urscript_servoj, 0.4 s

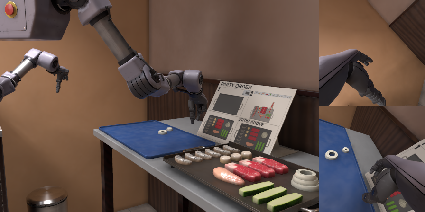R joints 9 31 84 33 -57 -5, 525 -479 952, 0 0 -100, 100 2 0, 58, tips 15 10 124, 24 83 125, 5 83 125, -11 40 66, -27 37 59. L joints -3 2 125 157 62 -166, 513 236 1088, 39 28 -88, -86 -23 -45, 96, tips 15 12 123, 26 -105 124, 5 -106 125, -16 -106 122, -40 -102 103. Torso joints 622. Base. Camera -855 -803 1261, 93 33 -17, 34 -94 0
servoj([0.1576, 0.5387, 1.4607, 0.5844, -0.9930, -0.0917]) # right
rq_move(100) # right
set_thumb([0.015, 0.010, 0.124]) # right
set_index([0.024, 0.083, 0.125]) # right
set_middle([0.005, 0.083, 0.125]) # right
set_ring([-0.011, 0.040, 0.066]) # right
set_little([-0.027, 0.037, 0.059]) # right
servoj([-0.0534, 0.0316, 2.1815, 2.7360, 1.0807, -2.8962]) # left
rq_move(0) # left
set_thumb([0.015, 0.012, 0.123]) # left
set_index([0.026, -0.105, 0.124]) # left
set_middle([0.005, -0.106, 0.125]) # left
set_ring([-0.016, -0.106, 0.122]) # left
set_little([-0.040, -0.102, 0.103]) # left
set_torso([0.622])
set_base([0.000, 0.000, 0.0000])

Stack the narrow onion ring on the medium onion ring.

servoj([0.2117, 0.2398, 1.4919, 0.1134, -1.0745, 0.2021]) # right
rq_move(127) # right
set_thumb([0.015, 0.016, 0.124]) # right
set_index([0.024, 0.080, 0.125]) # right
set_middle([0.005, 0.080, 0.125]) # right
set_ring([-0.011, 0.040, 0.065]) # right
servoj([-0.0533, 0.0325, 2.1816, 2.7375, 1.0811, -2.8957]) # left
